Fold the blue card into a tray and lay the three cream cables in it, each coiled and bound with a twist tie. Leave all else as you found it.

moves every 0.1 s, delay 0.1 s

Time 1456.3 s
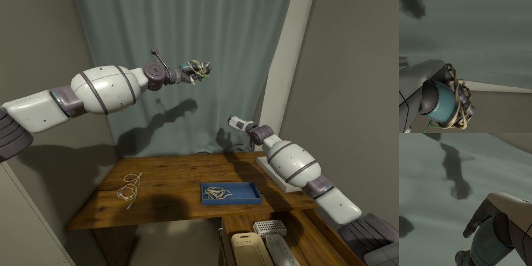C522 R561568460522515596410465526016t521533653i523584655m509554593e617602303 L508489425594465503488459410000t516442652i531443653m505435656e382528315 E500523

R523528502483502510500 L514520494497501504500
R523528500483502510500 L516524494497500504500
R523527499483502511500e509493497 L518524493497500505500t507487496
R521526496483501511500e508495497 L520528492496501506500t506489497
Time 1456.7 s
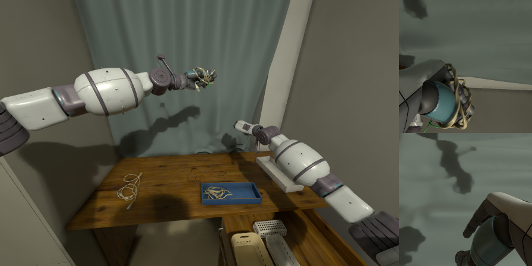C522 R570580460521537590416460536016t521533653i523584655m509554593e622598301 L513497423595469504489455411000t516442652i531443653m505435656e383524315 E500523

R521525494484501511500e508495496 L522529490495501506500t507487496
R521524493484502511500 L523531490495501506500t506489496
R519523492484502511500 L524531490496501506500t507486495i498508497m501509495
R519523490484502511500 L525536491495501507500t507487495i498507497
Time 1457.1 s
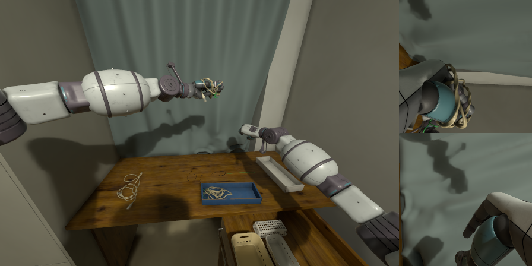C522 R579593457514563577425456549016t521533653i523584655m509554593e625596300 L523511419597478504492448415000t516442652i531443653m505435656e385518315 E500523

R518521489484502511500 L526537490495501507500t506489497i499506498m501508496
R518519488484502511500 L527536489495501507500t507487496i499507497m501509496
R517517486484502512500 L528538489495501508500t507489497i499506498
R516516485484502512500 L529538489494501508500t507488495i499507497
